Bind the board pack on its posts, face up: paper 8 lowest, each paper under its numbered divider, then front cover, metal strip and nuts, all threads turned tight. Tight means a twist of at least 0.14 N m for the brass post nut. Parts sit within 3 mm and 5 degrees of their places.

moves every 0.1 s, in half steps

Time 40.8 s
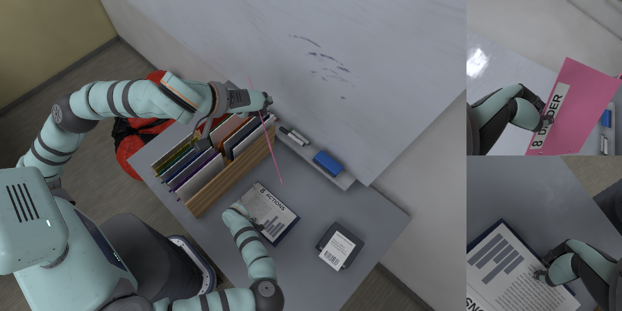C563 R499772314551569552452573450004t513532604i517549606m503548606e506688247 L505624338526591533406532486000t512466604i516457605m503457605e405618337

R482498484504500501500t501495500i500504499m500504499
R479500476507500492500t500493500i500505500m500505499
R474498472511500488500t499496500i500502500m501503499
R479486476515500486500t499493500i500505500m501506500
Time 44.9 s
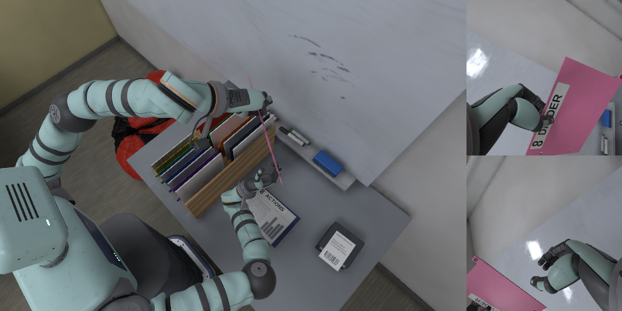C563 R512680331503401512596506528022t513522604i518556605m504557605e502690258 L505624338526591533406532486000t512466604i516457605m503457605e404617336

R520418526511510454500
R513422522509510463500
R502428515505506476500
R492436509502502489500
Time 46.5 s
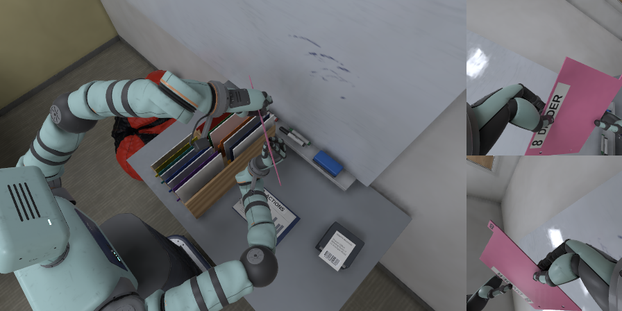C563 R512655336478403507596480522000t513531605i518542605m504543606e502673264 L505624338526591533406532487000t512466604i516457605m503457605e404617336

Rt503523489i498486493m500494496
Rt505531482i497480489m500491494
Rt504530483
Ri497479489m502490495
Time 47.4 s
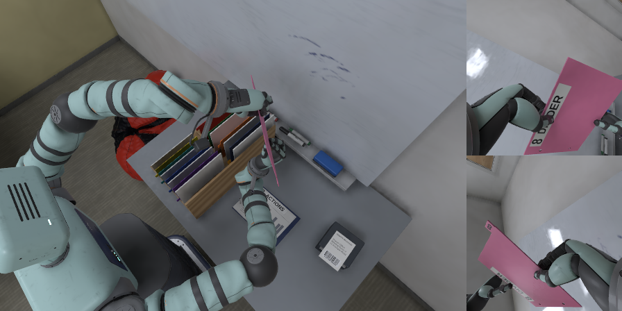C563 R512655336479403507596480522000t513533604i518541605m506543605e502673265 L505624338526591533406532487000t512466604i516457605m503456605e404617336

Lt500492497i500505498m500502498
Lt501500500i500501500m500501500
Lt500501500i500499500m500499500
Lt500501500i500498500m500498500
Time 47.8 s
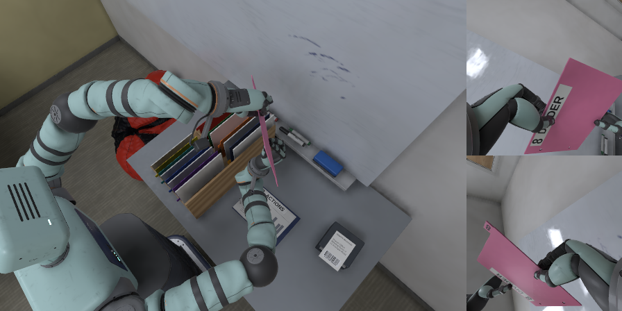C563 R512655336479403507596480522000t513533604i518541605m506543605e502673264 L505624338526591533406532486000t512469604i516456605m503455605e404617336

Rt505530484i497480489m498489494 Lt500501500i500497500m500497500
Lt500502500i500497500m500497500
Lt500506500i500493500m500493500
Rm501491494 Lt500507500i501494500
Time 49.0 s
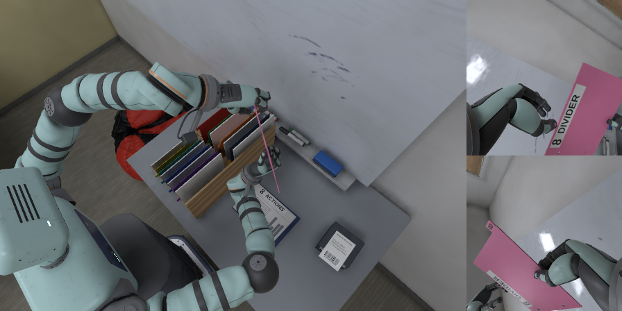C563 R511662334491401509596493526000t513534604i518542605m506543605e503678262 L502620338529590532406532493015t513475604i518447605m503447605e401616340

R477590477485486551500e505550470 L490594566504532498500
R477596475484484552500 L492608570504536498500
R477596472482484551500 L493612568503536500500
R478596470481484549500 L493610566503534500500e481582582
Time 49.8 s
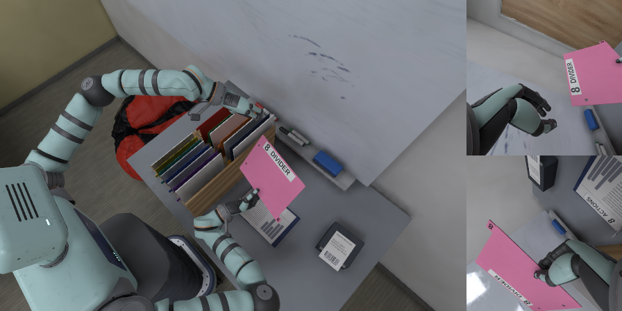C563 R504710322559433546559574533000t513534604i518542605m506543605e504696245 L501672369546587517418534546015t513475604i518447605m503447605e391649378

R483602471470486546500 L496614563504532498500e507620519
R484602470469484545500 L496614563503532497500e516614503
R485600471467484543500 L495608554503530497500e522596490
R486602474464486541500 L496600541503524497500
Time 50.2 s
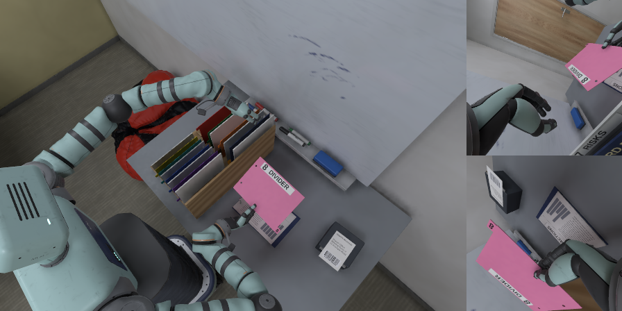C563 R501736317569469566527595516000t514534604i518542605m506543605e506695239 L500698381550586507431535564015t513475604i518447605m503447605e393673380

R489594477470488535500e504484498 L496578526504516498500
R492580485479492524500e500494506 L495550512
R495560490488496514500e496506507 L496526502
R495538496 L497508497
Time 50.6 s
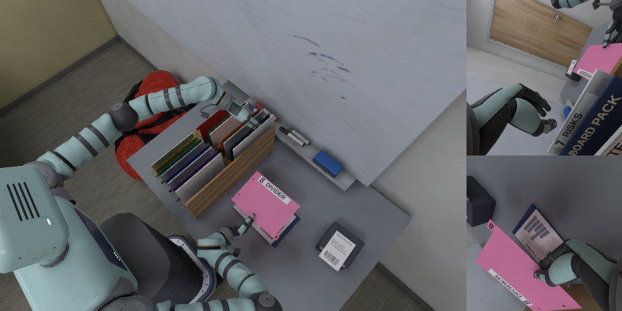C563 R499753314568489572511599504000t514534604i518542605m506543605e506694239 L500708384551586505435534568015t513475604i518447605m503447605e395681377

R497520500
R498506499
R498498499
hold
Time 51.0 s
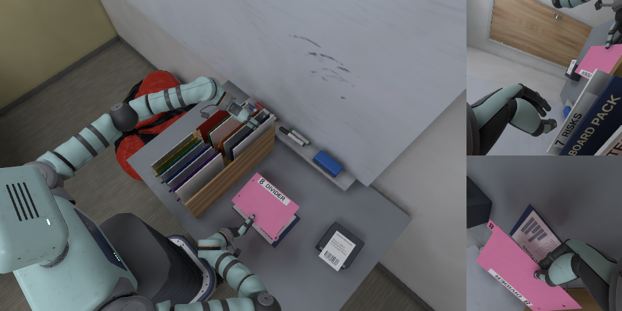C563 R499755314568490572511599504000t514534604i518542605m506543605e505696239 L501708384551586506435534568015t513475604i518447605m503447605e395681377

L496496499
hold
hold
R500496500
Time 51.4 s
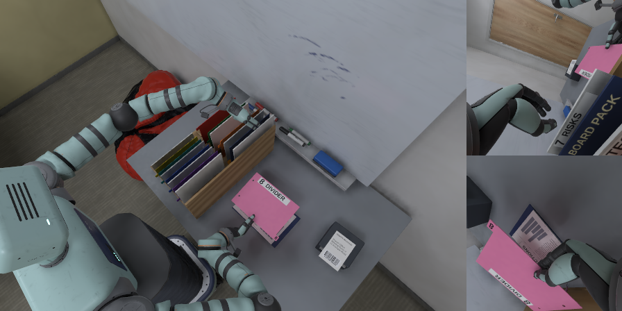C563 R499755314568490572511599504000t514534604i518542605m506543605e505696239 L500708384551586506435534568015t513475604i518447605m503447605e395681377

hold
hold
hold
R498498499499500502500 L500510497
R498500499496500505500 L502524494
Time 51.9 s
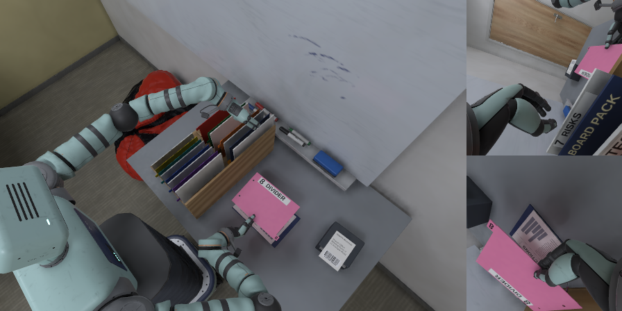C563 R500755314568490572510599504000t514534604i518542605m506543605e505695239 L501708384551586506435534568015t513475604i518447605m503447605e396682377

R498504496493500508500 L502532494
R498504496494500510500 L504532493
R498504496492500512500 L502528491
R497506497492500512500 L500524494
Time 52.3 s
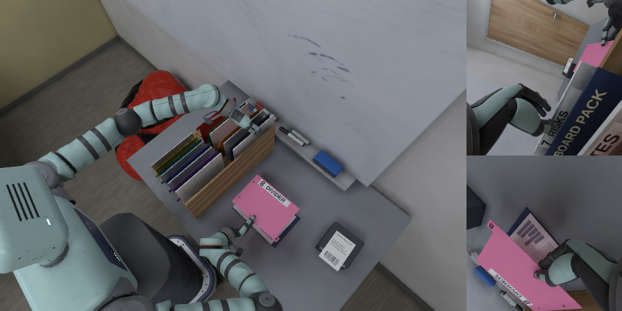C563 R500757313569498572504600499000t514534604i518542605m506543605e506693239 L502716383551586506435534567015t513475604i518447605m503447605e397686375

R498504499493500508500t506530483i497480490m499488493 L498520496
R498502499495500506500 L497516497
R498500499m499489494
Rm501493496
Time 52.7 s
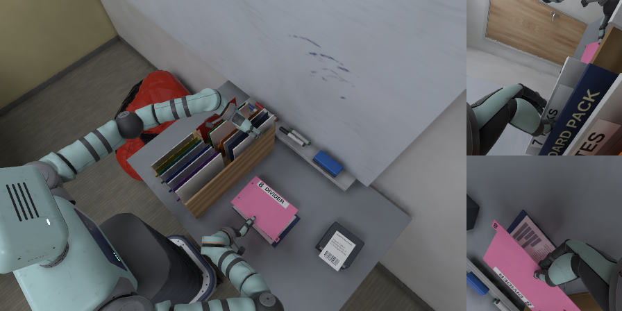C563 R500759313569506572497600495000t514533604i518542605m504542605e506691239 L502721382551586506435534568015t513475604i518447605m503447605e398688374

L497496497
Rm499490494 Lt500498500m500502500
Lt500496500i500503500m500504500
hold
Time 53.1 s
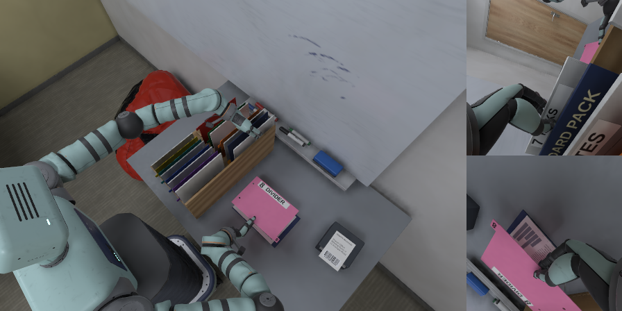C563 R500758313569506572497600495000t514533604i518542605m505542605e506691239 L502721382551586506435534568014t513474604i518447605m503448605e398688373

Lt500496500m500504500
Lt500496500i500503500m500504500
Lt500496500m500504500
Lt500499500i500503500m500501500
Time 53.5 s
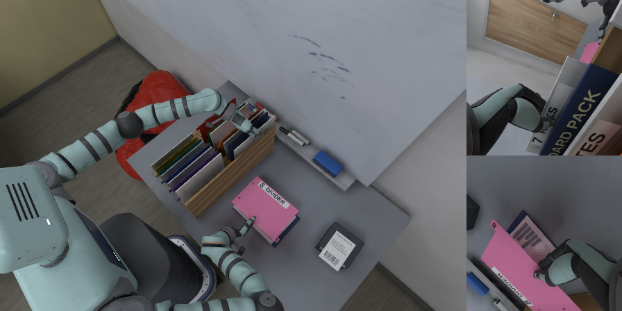C563 R500759313569506572497600495000t514533604i518542605m505542605e506691239 L502721382551586506435534568005t513469605i518451605m503453605e398688373

Lt500501500i500503501m500499500
Li500503501
Li500505500
Lt500496499i500503499m500502499
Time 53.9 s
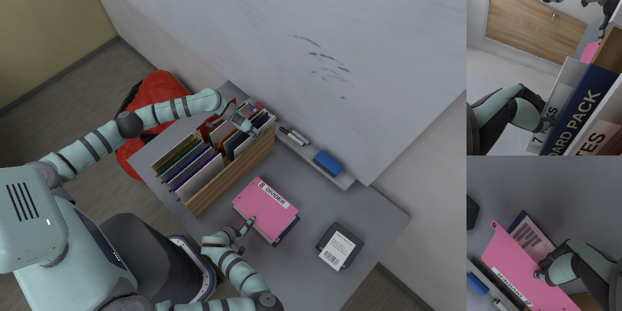C563 R500759313569506572497600495000t514533604i518542605m505542605e506691239 L502721382551586506435534568005t513470605i518454606m503452606e398688373

Lt501489497i499506497m501505498
Lt502483494i499509496m501506498
Lt502483493i499510495m501506497
Lm500506497
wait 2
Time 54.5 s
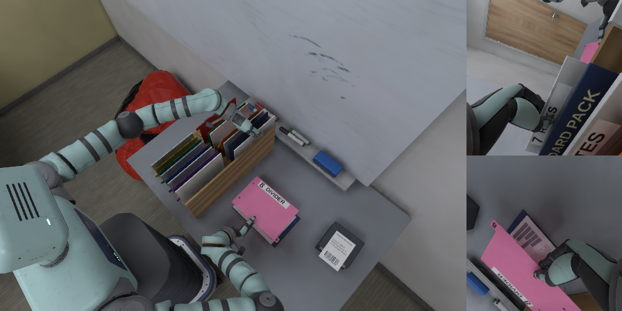C563 R500759313569506572497600495000t514533604i518542605m505542605e506691239 L502721382550586506435534568000t512467604i518456605m504453605e398688373

hold
hold
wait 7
R497496500498500496500 L498480496506500505500
R497498500498502493500 L500462494514500512500
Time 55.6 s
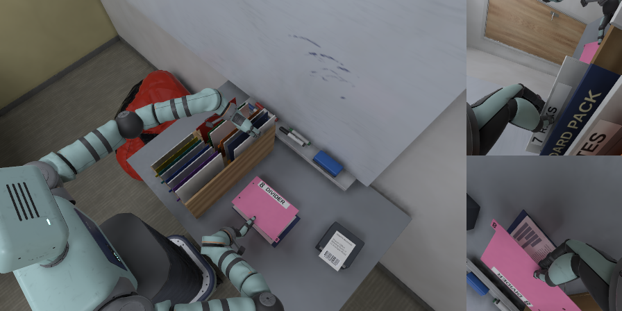C563 R500758313569506572498600494000t514533604i518542605m505542605e506692240 L502721382550586506434533568000t512467604i518456605m503453605e398687374

R498498499499502492500 L500440494521500521500
R497498497498502493500 L501418493527500527500
R497502497498502496500 L500398494526500525500
R498506499t505530482i497481490 L498388496520500520500
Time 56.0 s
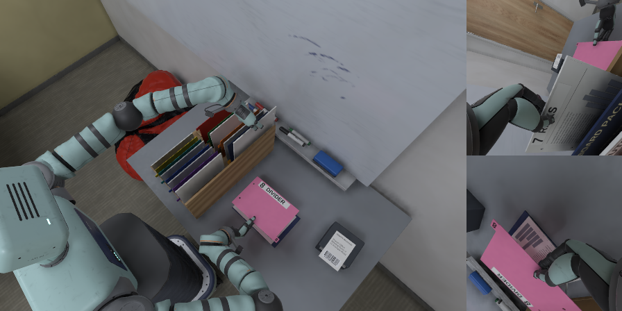C563 R500759313570503571503600493000t514533604i518542605m505542605e506694241 L503706382535591521431510572000t513467604i518456605m503454604e404670371

R498504499 L498386496511500509500
L494390498505500504500
R497500500 L494410498
R496500502 L494436498
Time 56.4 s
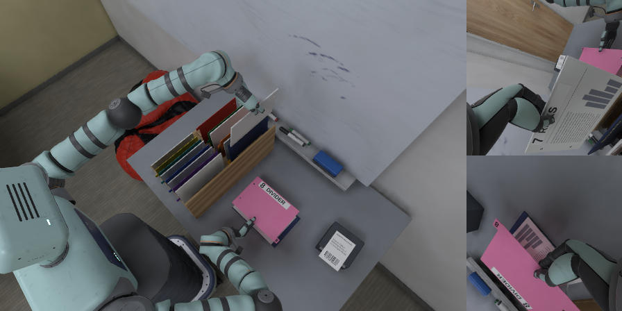C563 R500760313570503571503600493000t514534604i518542606m505542605e505695241 L503681382529592528431500572000t513467604i517456605m503455604e411656361

R496500502 L494466498
R497500500
R497500497
hold
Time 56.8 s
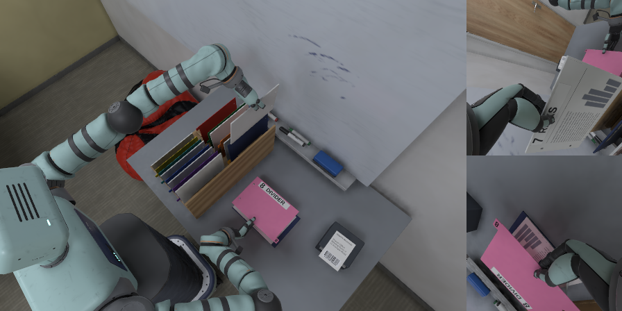C563 R500761313570503571503600493000t514534604i518543606m505542605e505695241 L503677382529592528431500572000t513467604i517456605m503455604e413652356

R498498499
R501500498
R500500500t504529483
R497498503
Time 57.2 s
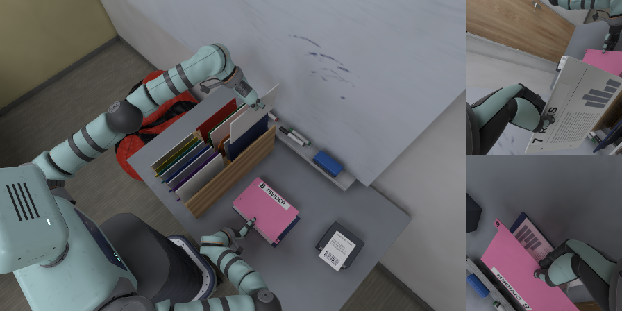C563 R500762313570503571503600493000t514534604i518543606m505542605e505695241 L503677382529592528431500572000t513467604i517456605m503455604e413652357

R496498502
hold
hold
hold
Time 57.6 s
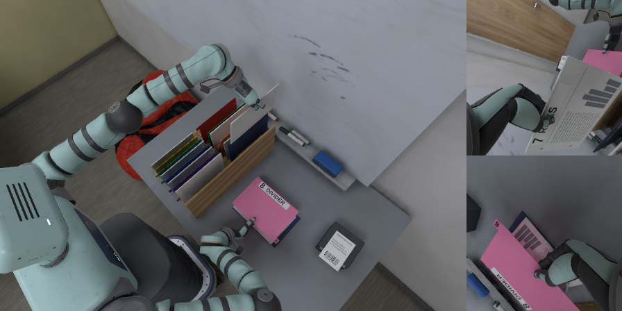C563 R500762313570503571503600493000t514534604i518543606m505542605e505696241 L503677382529592528431500572000t513467604i517456605m503455604e413652357

hold
R498502499496500499500 L495474482497490497500
R498506499493500499500 L495448463494480495500e459484547
R494504500493500499500 L494424447491470492500e460462534
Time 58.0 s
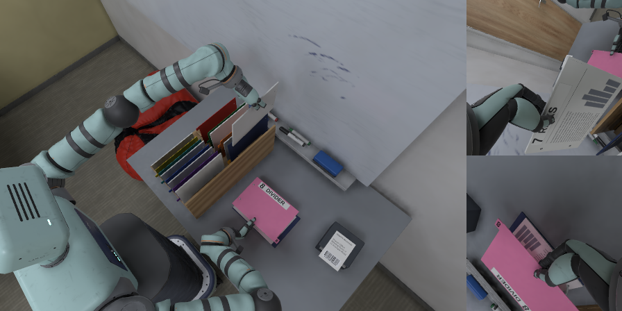C563 R500763313570504571503599491000t514534604i518543606m505542605e505696242 L504673380528592528427501568000t513467604i517456605m504455604e409651362

R494500500e499498513 L495404432487460491500e472444508
R496498499497500500500 L499392419485454490500e479434484
R497502497496500499500 L500390415485452487500e488424468
R498516496486500488500 L500398415486452485500
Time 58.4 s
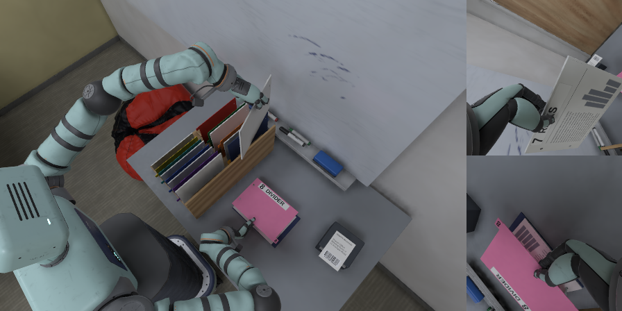C563 R499764313570507571504599487000t514534604i518543606m505542605e505696244 L504650362526592528408514537000t513467604i517456605m503455604e403635361

R500526500473500482500 L501400413488450484500
R500522503466504499500 L503406415490450484500
R499510502465510522500t502529484i496478489m499493496 L502414419492452482500
R499502502468512536500 L500432433495460485500
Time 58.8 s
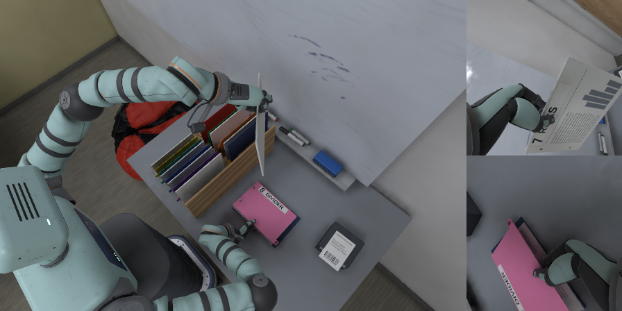C563 R500770313572524566502593464000t516534604i519544606m504540604e503696250 L505630344526591531404527500000t513467604i517456605m503455604e403621345

R499498502473512540500m500496498 L497452452496472489500
R500498503479510543500t501529483i496479489m501502501 L497474476498486493500
R502500504485508545500t500523489i497484493m500501501 L495490496
R502498504490506539500t500508497i499495498m500499499
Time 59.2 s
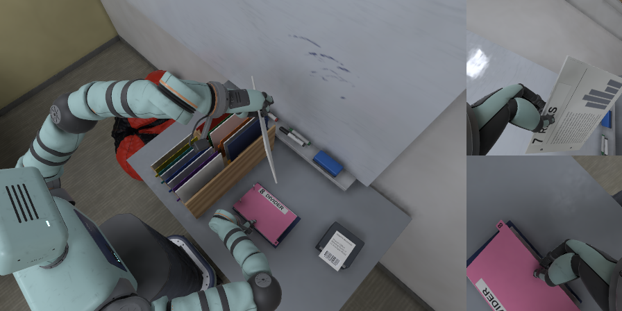C563 R500771313565552555475584451000t515534604i519544606m503542605e505688251 L505623337526591533406532487000t513467604i517456605m503455604e404618336

R502494504494504532500t501499500i501500500 L496498502500500500500
R500494500498502527500t501498500i500499500m500498498
R497494495502500523500t501498500i500500499m500499499
R491498489502500513500t501499500i499500500m500500499
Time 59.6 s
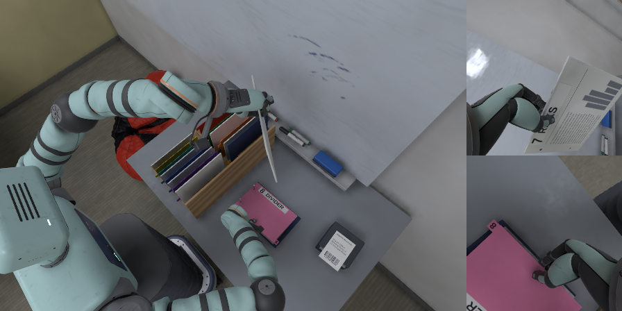C563 R500771313552567552455574450002t515531604i519547607m502543605e507685247 L505624338526591533406532487000t513467604i517456605m503455604e404618336

R483498486504500501500t500496500i500505499m499506499 Lt500484494i499509496
R479498479507500492500t499494500i500510499m499510500
R476498473511500488500t498497500i499506499m501506500
R479488476515500486500t498494500i499506499m501507500
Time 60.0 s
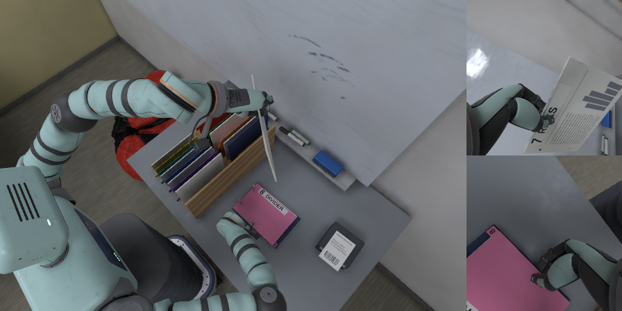C563 R497771310553565555455576453013t515526604i519551606m501550605e507686243 L505624338526591533406532487000t512467604i517456605m503455604e404618336

R483474480517500483500i499504500m502506501
R483464477521500479500t499497500
R483458474524500476500
R483462477523500477500
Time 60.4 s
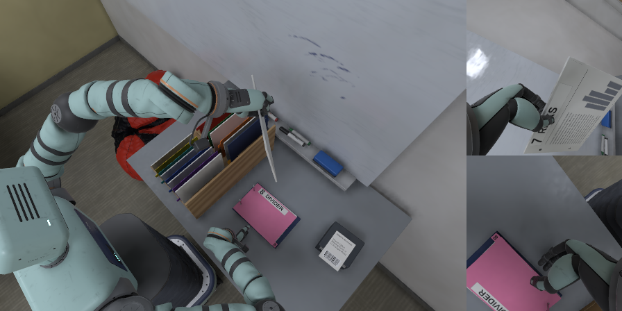C563 R493764304562545564469589467023t513522604i518556606m503557606e508687235 L505624338526591533406532487000t512467604i517456605m503455604e404618336

R486470483519500482500
R492482491511500491500
hold
hold
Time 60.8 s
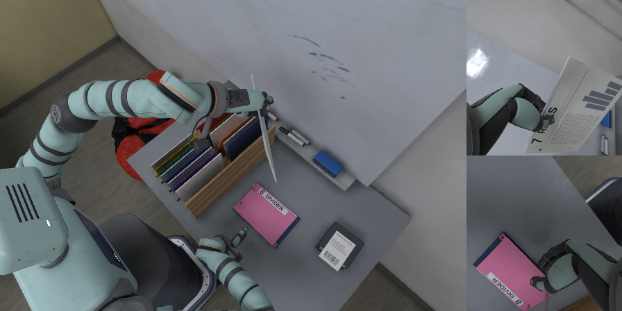C563 R492760302565534568476594475023t513521604i518556606m503557606e508689231 L505624337526591533406532487000t512467604i517456605m503455604e404618336

hold
hold
hold
L494498500
R497496500
